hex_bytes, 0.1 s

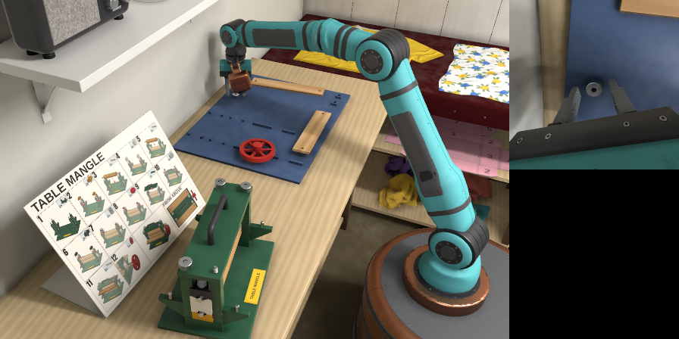R -58 902 1634, 0 100 -1, 100 0 2, 48. Base. Camera 934, 1 61 79, 100 -1 0

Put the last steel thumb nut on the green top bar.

8007FD80D8008008008FB800800800
